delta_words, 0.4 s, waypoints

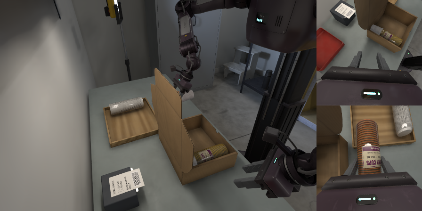R 45 508 802, -51 85 -15, -32 -3 95, 66. L 199 431 283, -45 79 42, 68 0 73, 45. Base. Camera 647, -4 56 82, 100 6 0

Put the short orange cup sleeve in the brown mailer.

R right 49 down 3 near 146 tipaway 7 tipleft 2 close 5 L left 1 down 1 near 2 tipaway 0 B500500500
